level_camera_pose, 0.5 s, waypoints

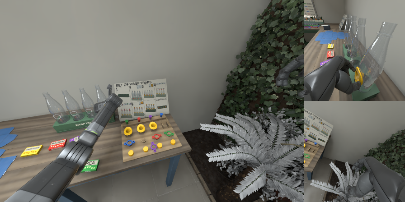R 440 163 295, 0 100 0, 9 0 100, 52, tips 15 13 124, 24 80 125, 7 80 125, -10 40 66, -21 39 59. L -350 499 588, -17 77 61, 96 0 28, 20, tips 14 -23 124, 15 -72 125, 6 -44 67, -10 -42 60, -21 -40 54. Base. Head 0 36. Camera 644, 0 59 81, 100 0 0
R610541324500600500509500600052t500500500i500500500m500500500r500500500l500500500 L412625397483577561596500528020t500500500i500500500m500500500r500500500l500500500 B500500500 E500500

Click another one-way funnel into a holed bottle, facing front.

Rl500500499 L413626394483577561596500528022t500502500i500499500m500500508r500502506l501502506 E501500
